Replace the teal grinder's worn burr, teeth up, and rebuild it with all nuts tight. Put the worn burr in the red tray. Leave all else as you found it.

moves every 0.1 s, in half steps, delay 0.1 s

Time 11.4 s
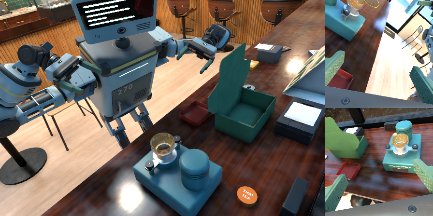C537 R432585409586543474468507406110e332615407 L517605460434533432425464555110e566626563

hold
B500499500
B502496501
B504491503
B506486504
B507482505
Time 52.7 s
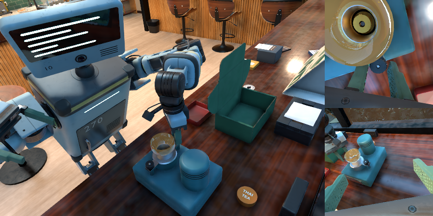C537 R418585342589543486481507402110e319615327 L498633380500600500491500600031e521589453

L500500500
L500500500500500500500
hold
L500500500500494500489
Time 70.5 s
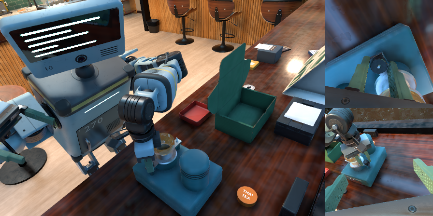C537 R418585343589543485481507402110e319615327 L476634356500600500494500600031e500588428

hold
hold
L500500500500464500489
L500500500499426502500
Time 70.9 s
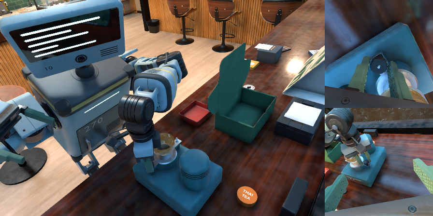C537 R418585342589543485481507402110e319615327 L476634356500600500492500600031e500588428

L500498500499404502500
L500498500500394500500
L500498500500390500493
L500498500499390502504e493480502
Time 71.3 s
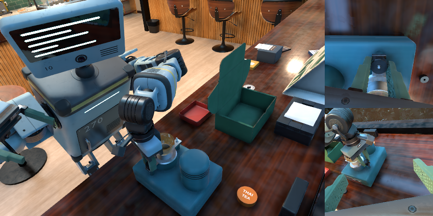C537 R418585343589543486481507402110e319615327 L476634356500600500427500568026e499586429

L500498500499390502500
L500498500499398502500
L500498500502436501500
L500498500502476501500
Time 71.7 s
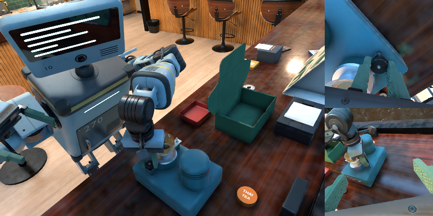C537 R418585342589543486481507402110e319615327 L475634356500600500400500499026e498582430

L501498498500496500500
hold
hold
hold
L500498500500536500510
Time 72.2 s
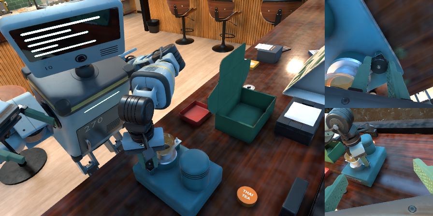C537 R418585343589543486481507402110e319615327 L475634356500600500400500494026e497582429

L500498500500574500505
L500498500500596500500
L500500500500604500500
L500500500500608500500e504510499
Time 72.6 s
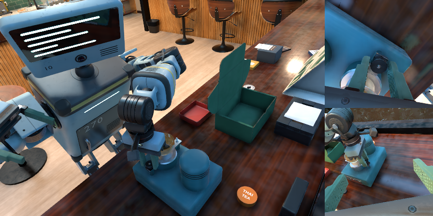C537 R418585342589543485481507402110e319615327 L475633356500600500418500557031e499585429

L502500501500610500500
L500500500500612500500
L500500500500604500500
L500500500500564500500
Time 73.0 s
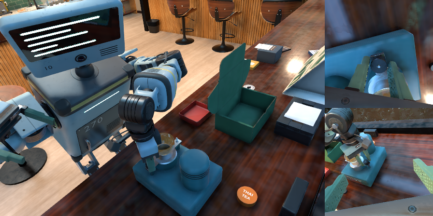C537 R418585342589543486481507402110e319615327 L476633356500600500485500599031e500588428

L500500500500522500500
hold
hold
L500500500500464500489
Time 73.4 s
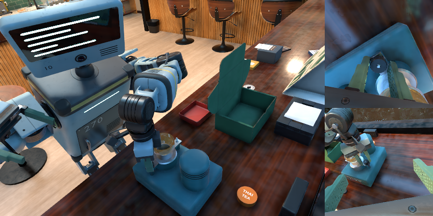C537 R418585342589543486481507402110e319615327 L476633356500600500495500600031e500588428

L500500500500426500500
L500500500500404500500
L500500500500396500500e494482505
L500500500500392500500
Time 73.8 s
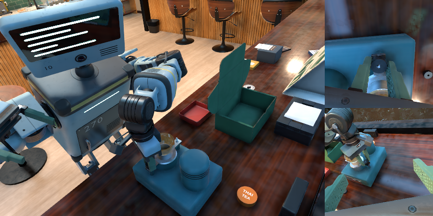C537 R418585343589543486481507402110e319615327 L476633356500600500435500576026e499586429

L500500500500390500493
L500500500500388500504
L500500500499396502500
L500500500499436502500
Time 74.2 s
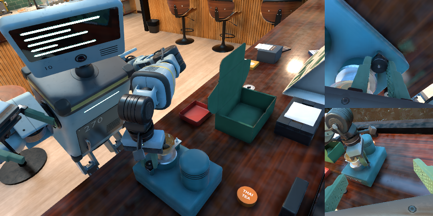C537 R418585343589543486481507402110e319615327 L475633356500600500400500504026e498583429

L500500500500478500500
hold
hold
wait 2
L500500500500536500510
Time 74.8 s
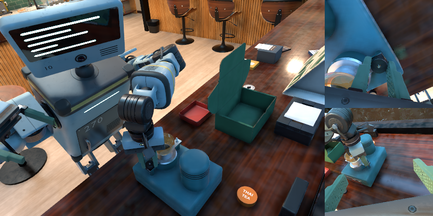C537 R418585342589543486481507402110e319615327 L475633356500600500400500495026e498582430

L500500500500574500505e502506499
L500500500500594500500
L500498500500604500500
L500500500501610498500
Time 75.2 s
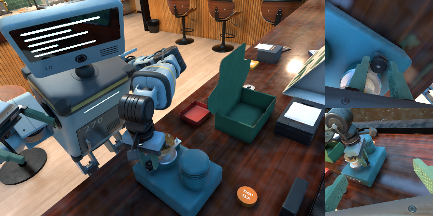C537 R418585343589543486481507402110e319615327 L475633356500600500418500557031e499585429

L500502500501610498500
L500500500500610500500
L500500500500602500500
L502500501500564500500
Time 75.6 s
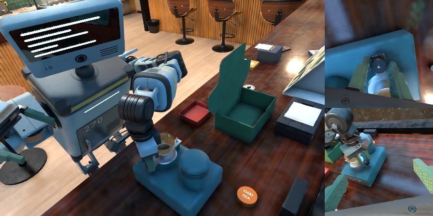C537 R418585342589543485481507402110e319615327 L475633356500600500484500599031e500588428

L500500500500524500500
hold
hold
L500500500500462500489
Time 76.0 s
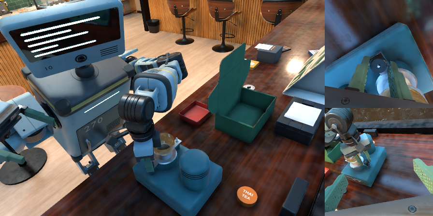C537 R418585342589543486481507402110e319615327 L475633356500600500495500600031e500589428

L500500500500426500500e495484503
L500500500500406500500
L500500500500396500500
L500500500500390500500
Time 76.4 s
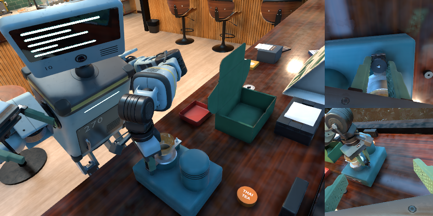C537 R418585342589543486481507402110e319615327 L476633356500600500435500576026e499586429

L500500500499388502493
L500500500499390502504
L500500500499398502500e493480504
L500500500502436501500
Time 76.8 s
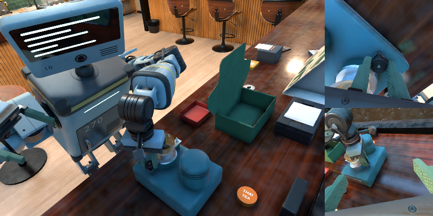C537 R418585343589543486481507402110e319615327 L475633356500600500400500505026e498582430

L500500500502476501500
hold
hold
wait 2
L500500500500536500510
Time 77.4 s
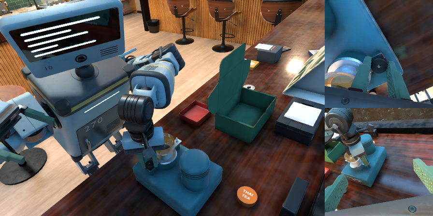C537 R418585342589543486481507402110e319615327 L475633356500600500400500494026e497582430

L500500500500574500505
L500500500500596500500
L500502500500604500500
L500500500500608500500
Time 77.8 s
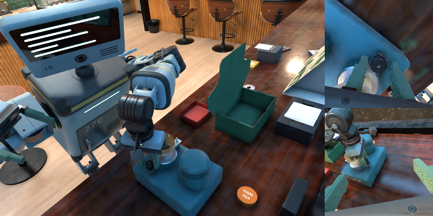C537 R418585342589543486481507402110e319615327 L475633356500600500412500548036e499585429

L500500500500610500500
L500500500500612500500
L502502501500604500500
L500500500500564500500
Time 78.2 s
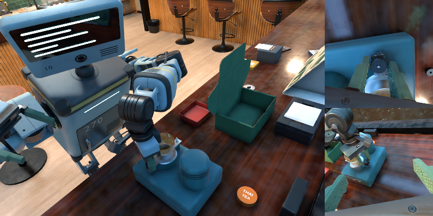C537 R418585342589543486481507402110e319615327 L475633356500600500476500597031e500589428

L500500500500522500500
hold
hold
L500502500500464500489e497488503
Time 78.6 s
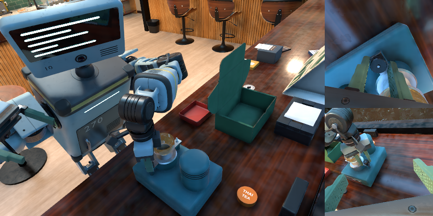C537 R418585342589543486481507402110e319615327 L476633356500600500495500600031e500589428

L500500500500426500500
L499498502500404500500
L500498500500396500500
L500498500500392500494
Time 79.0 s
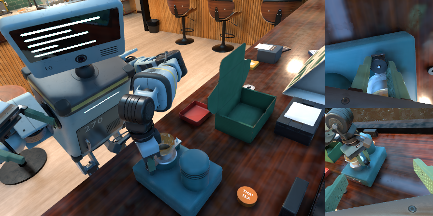C537 R418585342589543486481507402110e319615327 L476633356500600500443500582025e499586429

L500498500500390500500
L500498500500388500500
L500498500499396502500e493480504
L500498500499436502500
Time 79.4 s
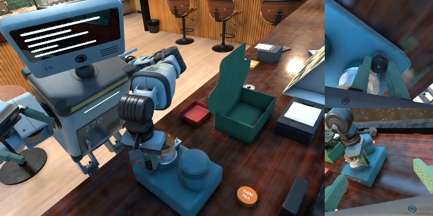C537 R418585342589543486481507402110e319615327 L475633356500600500401500513025e498583430

L500498500500478500500
hold
hold
hold
hold
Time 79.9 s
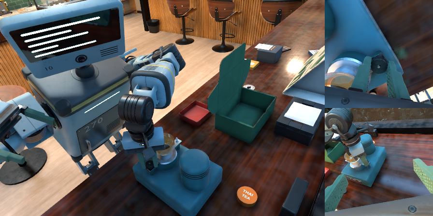C537 R418585342589543486481507402110e319615327 L475633356500600500400500495025e498582430

hold
L500496500
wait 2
L500496500500536500510
L500496500500572500506
L500496500500594500500
L500504500502604501500
